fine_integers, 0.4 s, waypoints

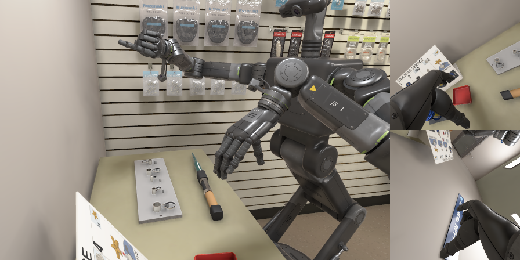R 611 -137 1300, 97 7 22, -5 100 -8, 72, tips 15 -12 123, 15 105 124, 6 44 74, -10 40 66, -21 39 60. L 436 228 1035, 0 0 -100, -100 0 0, 96, tips 15 12 123, 21 -106 124, 4 -106 125, -13 -107 122, -28 -104 102. Base. Camera 750 646 1285, -40 -86 -31, -91 42 2
61148,-13733,130011,-1036,13418,-112,7193,1510,-1228,12299,1514,10544,12367,610,4385,7419,-985,4043,6608,-2142,3860,6013,43594,22762,103523,22200,-22203,-20,9600,1505,1197,12309,2110,-10565,12424,396,-10619,12530,-1255,-10691,12154,-2813,-10438,10221,0,0,0

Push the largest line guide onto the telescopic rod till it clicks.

61005,-20272,120476,2447,19954,-1045,7182,1492,-1201,12307,1548,10566,12420,609,4384,7409,-987,4017,6651,-2120,3860,6009,43582,22744,103573,22197,-22199,-11,9600,1502,1197,12309,2112,-10565,12424,396,-10619,12530,-1256,-10690,12154,-2815,-10438,10221,-2,5,2
